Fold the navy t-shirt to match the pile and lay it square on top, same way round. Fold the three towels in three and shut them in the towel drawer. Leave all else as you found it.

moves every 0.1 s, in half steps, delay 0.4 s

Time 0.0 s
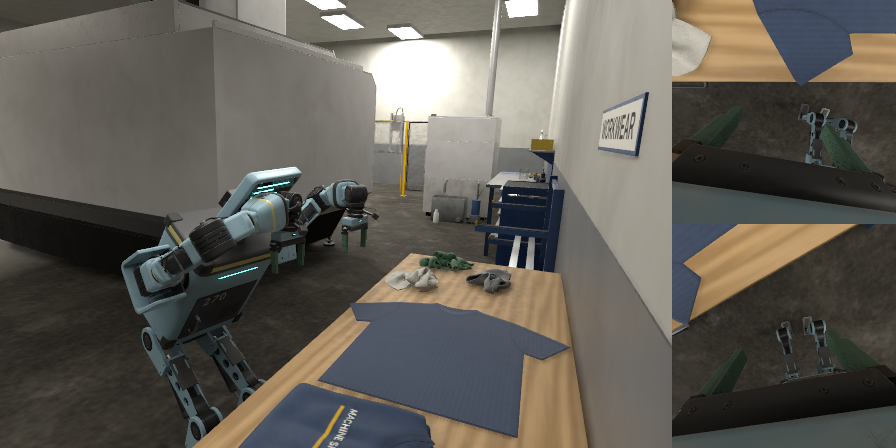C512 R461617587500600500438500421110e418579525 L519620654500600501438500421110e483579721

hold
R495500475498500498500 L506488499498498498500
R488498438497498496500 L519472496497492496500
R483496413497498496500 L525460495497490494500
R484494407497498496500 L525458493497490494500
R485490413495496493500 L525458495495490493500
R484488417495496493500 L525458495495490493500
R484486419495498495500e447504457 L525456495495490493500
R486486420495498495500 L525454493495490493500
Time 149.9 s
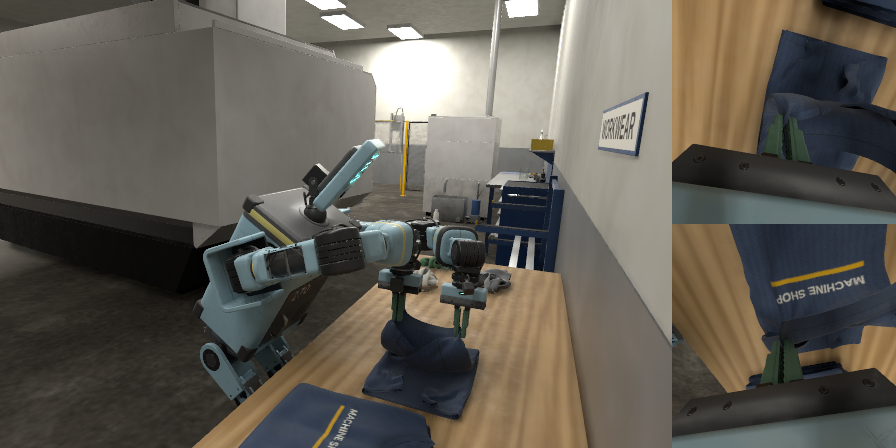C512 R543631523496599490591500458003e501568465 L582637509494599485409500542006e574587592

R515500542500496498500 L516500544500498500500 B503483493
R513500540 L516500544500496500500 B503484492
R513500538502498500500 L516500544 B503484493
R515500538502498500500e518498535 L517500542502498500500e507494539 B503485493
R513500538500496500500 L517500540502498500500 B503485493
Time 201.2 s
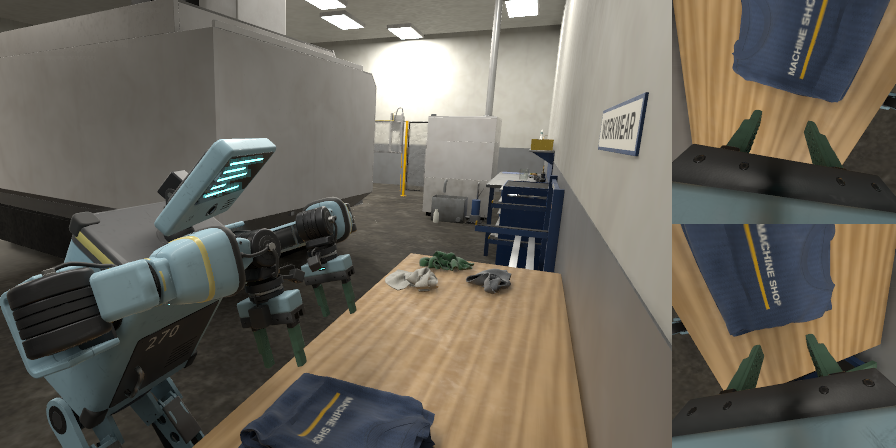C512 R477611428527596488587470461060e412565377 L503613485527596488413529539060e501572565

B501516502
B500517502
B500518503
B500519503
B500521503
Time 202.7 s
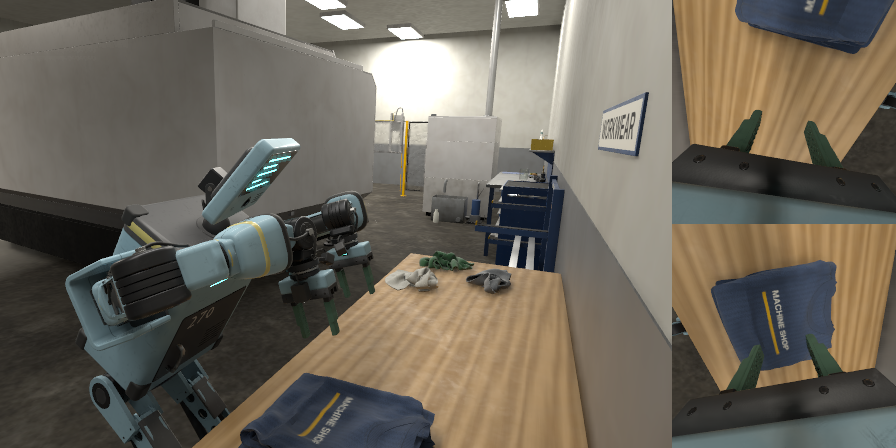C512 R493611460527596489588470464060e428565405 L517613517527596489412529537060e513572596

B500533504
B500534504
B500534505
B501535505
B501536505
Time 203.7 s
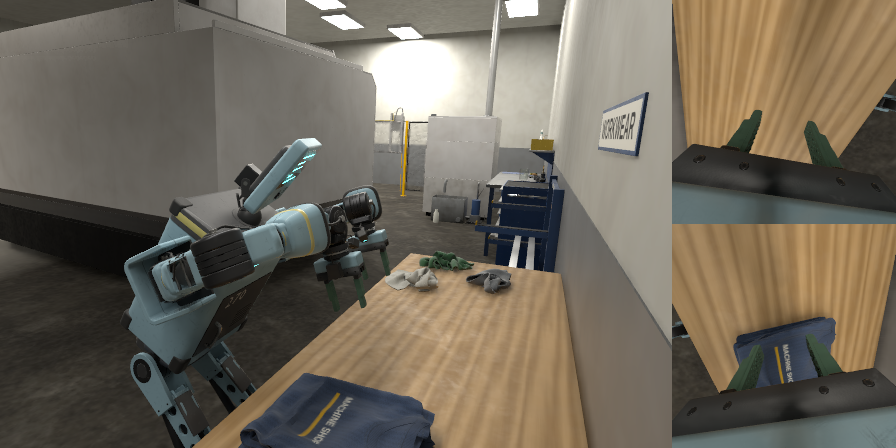C512 R510612497528596490590471467060e447565440 L532613555528596490410529534060e525572633

B501540505
B500540505
B500540505
B500540505
B501540505
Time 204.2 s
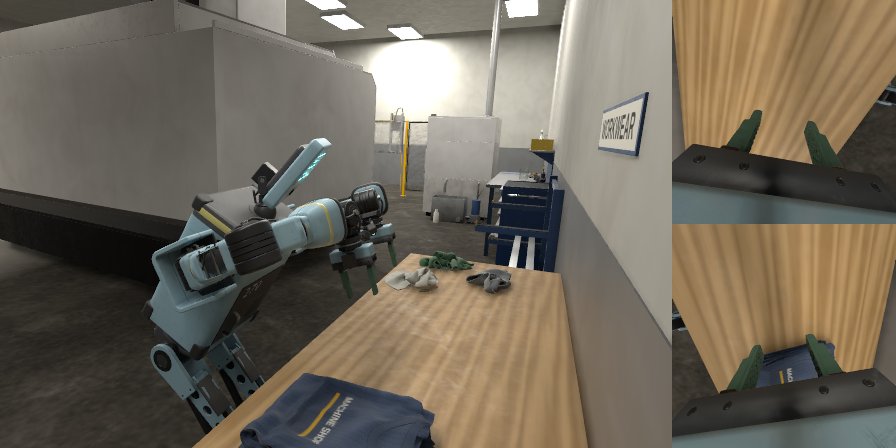C512 R519612518528596490590471469060e457565460 L540613577528596491410529532060e531572655

B501541506
B500541506
B500541505
B500541505
B500541505
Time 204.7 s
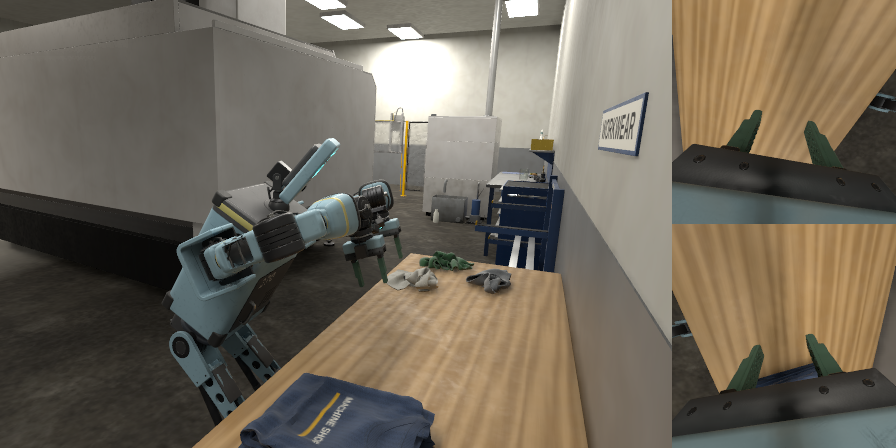C512 R528611541528596491591470470060e467565481 L548613600528596491409529530060e538572678

B501541506
B501540506
B500540505
B500540505
B501540505
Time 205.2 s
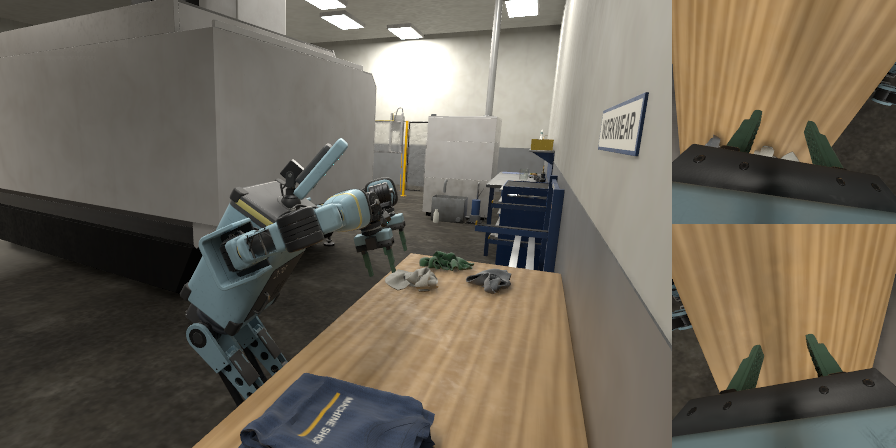C512 R537611565528596491591470472060e478565504 L555613624528596492409529528060e544572701

B501540505
B500539505
B500538505
B500538505
B500538505
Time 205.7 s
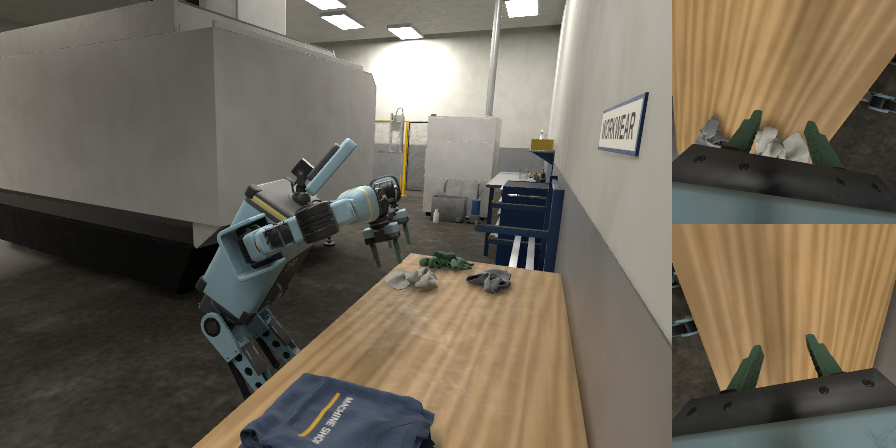C512 R545611588528596492592470474060e487565526 L562613648528596492408529526060e549572725

B501537505
B501536505
B500536505
B500535505
B500534505
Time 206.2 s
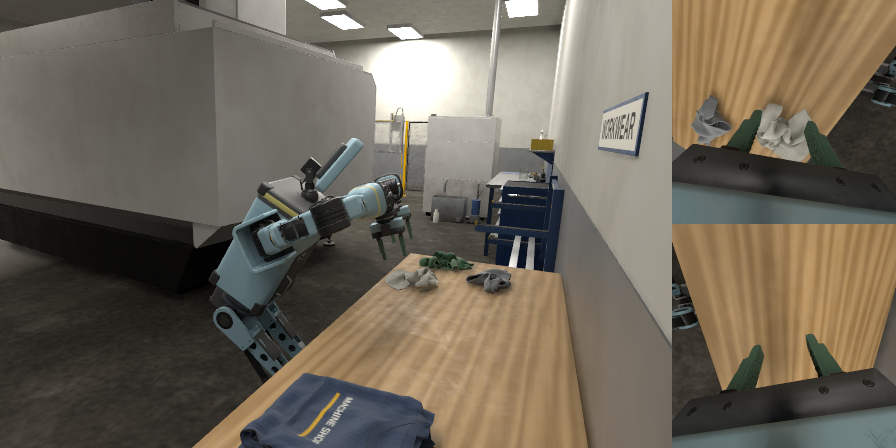C512 R553611610528596492592470476060e496565547 L569613670528596493408529525060e554572747

B501533504
B501532504
B500532504
B500531504
B500529504
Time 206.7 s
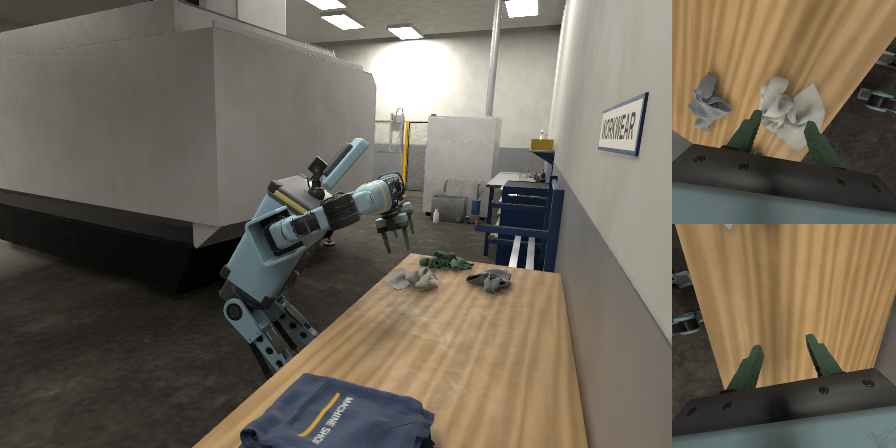C512 R559611631529596493593470478060e503565567 L574613691529596493407529523060e558572768

B501528504
B501527504
B500526503
B500525503
B500524503
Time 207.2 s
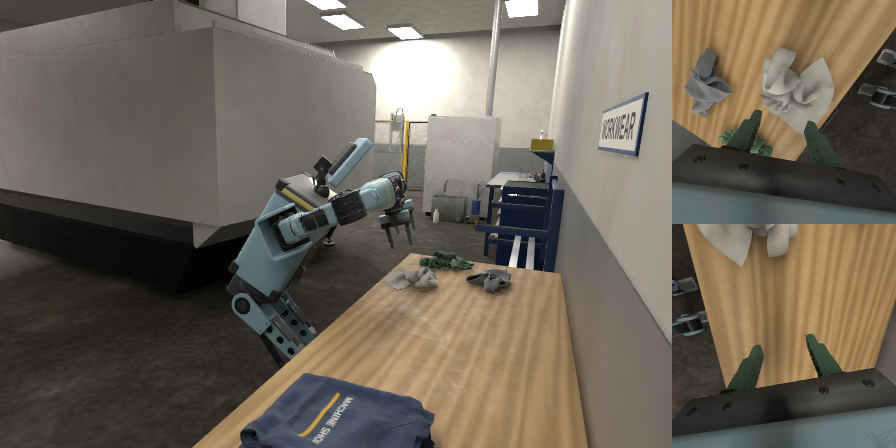C512 R564611649529596493593470479060e510565584 L578613710529596494407529521060e561572786

B500523503
B500522503
B501520503
B501519503
B500518502
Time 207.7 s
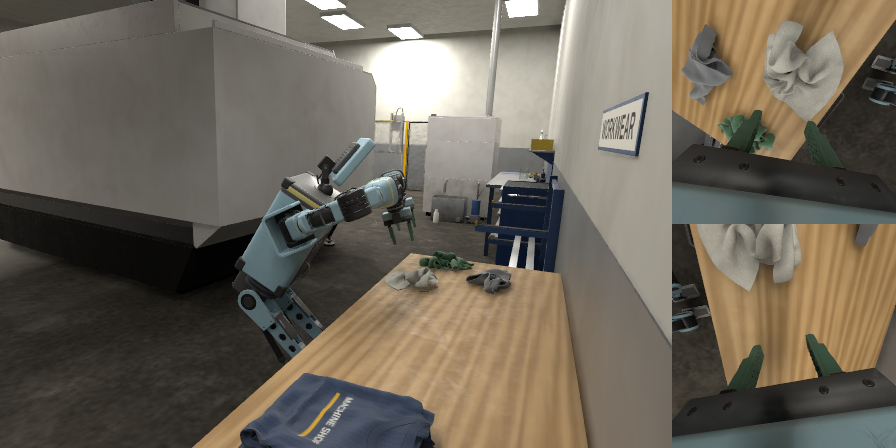C512 R568611664529596494593470480060e515565599 L582613724529596494407529520060e563572801

B500516502
B500515502
B500513502
B500512501
B500511501
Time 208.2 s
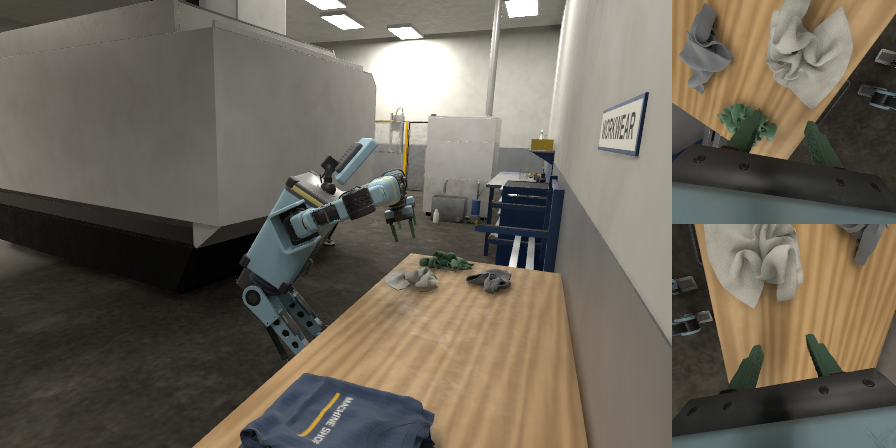C512 R572612675529596494594471481060e519565610 L584613736529596494406529519060e565572813

B500509501
B500508501
B500506501
B500505501
B500503501
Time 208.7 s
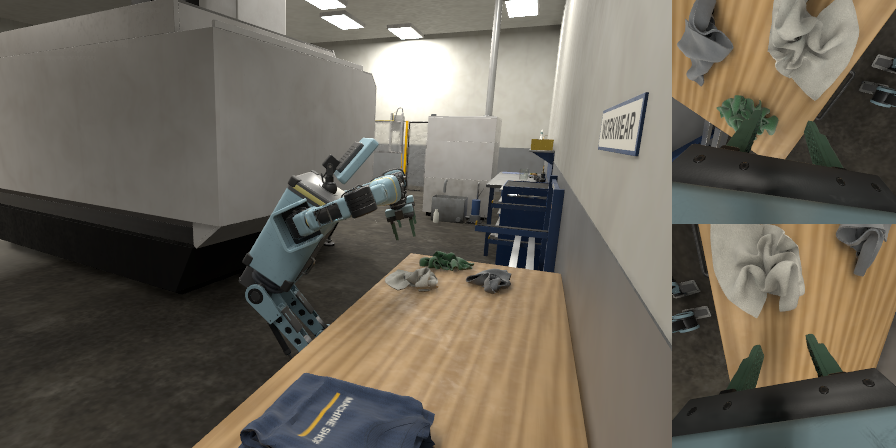C512 R573611682529596494594470482060e521565617 L586613743529596495406529519060e566572821

B500502500
hold
hold
R498506500502514500500 L498506502498486502500
R498510500506530503500 L496510501496472503497
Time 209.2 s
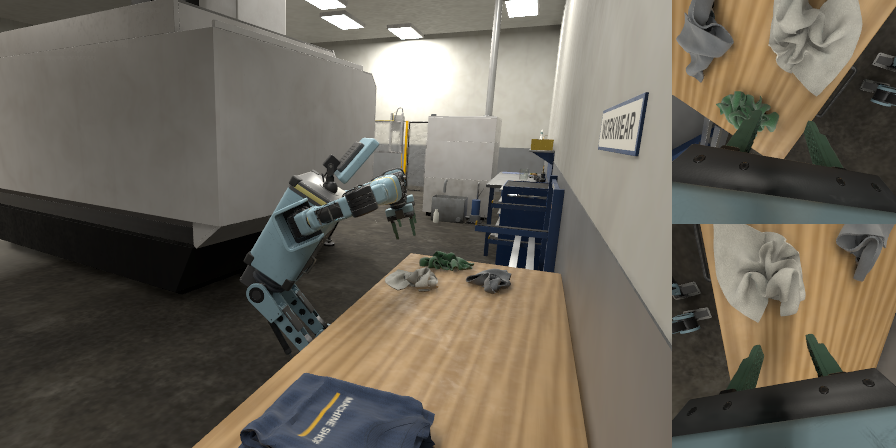C512 R574611685529596494594470482060e522565621 L586613747529596495406529518060e567572824

R498512500508534503500 L496512501495468505500
R498514498508534503497 L496512501495466505500
R496514499506534503500 L494512503493466505500
R498512500506536503500 L494512503493468505500
R498512502508536503500e503496506 L496514503495468505500
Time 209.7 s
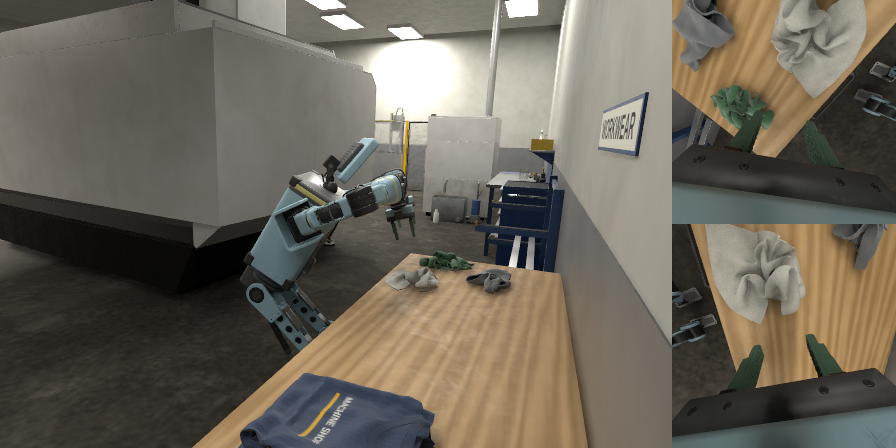C512 R574613685527596493591472468060e523565621 L586614747528596497404528505057e567573824

R498514500508534503500 L496514501495468505500
R496512499506534503500 L494512499495468505500e500498498
R496512499506534503500 L494512501495468505497e500498498
R498512500508534503497 L494512501493466505500
R498514500508534503500 L494512501493466505500
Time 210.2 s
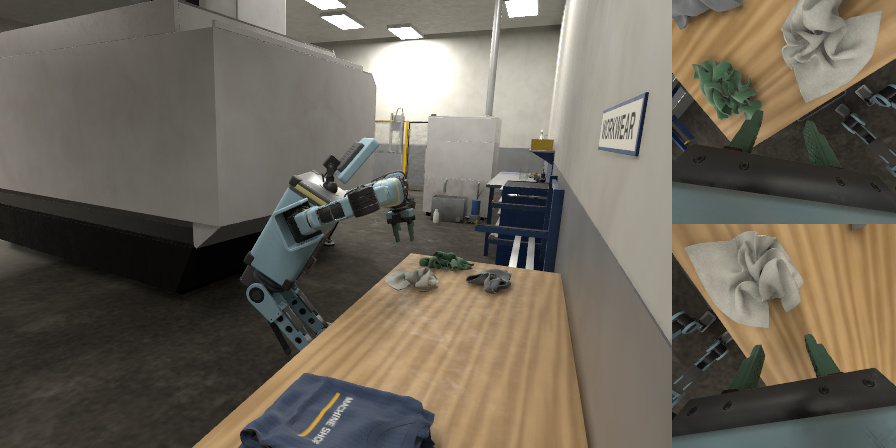C512 R573616685522597491575478438057e524566622 L584618747523597500406522474057e568574823

R498514502506534503500 L494514501495468505500
R498512502506534503500 L494512501495468505500
R498512500508534503500 L494512501495468505500
R498512500508534503500e500500500 L496512501493468505500
R498512502508534503500e500498502 L496512501493468505500
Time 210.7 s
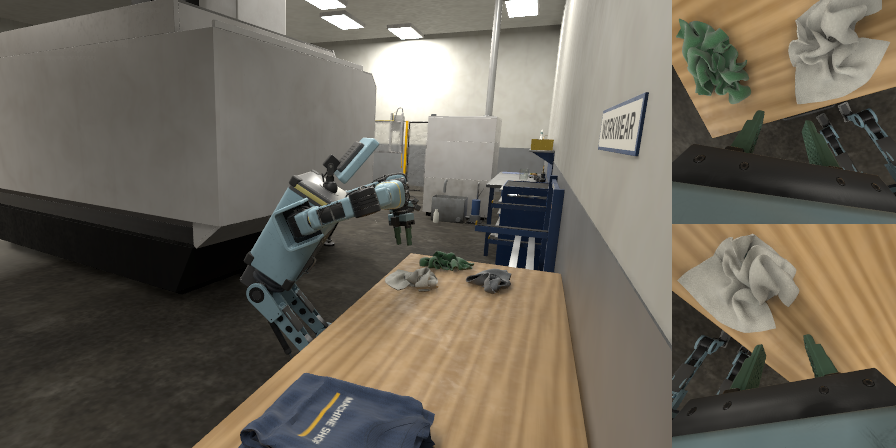C512 R573620685516598491552484416054e525567623 L583621748518598502418516444054e568575822

R498512502506534503497 L494512501495468505497e497496506
R496512499506534503500 L494512501495466505500e498496504
R496512501508534503500 L496510499496466503500
R498512502508534503500 L494514501495468505500
R500512502508534503500 L494512501493468505500
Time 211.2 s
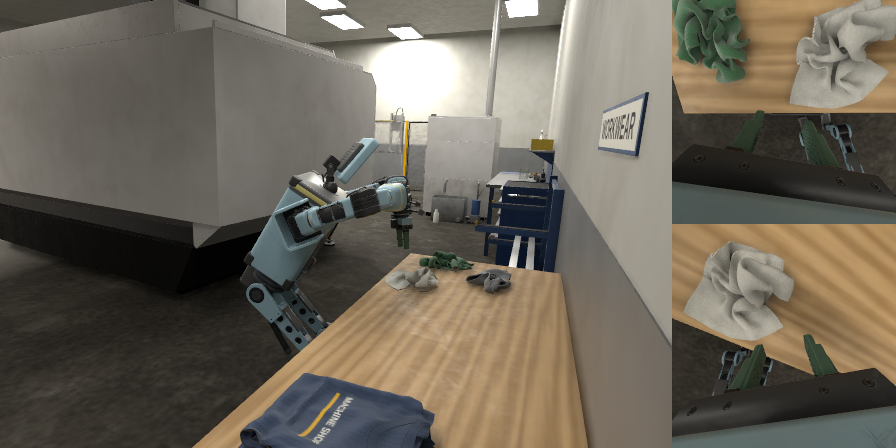C512 R572623685511599494522491403054e526567623 L581625748512599502439508421053e569576823

R498512502506534503500 L496512501493468505500
R498512500506532503500 L496512499495470505500
R498508500504520502500 L496508499498482504500
hold
hold
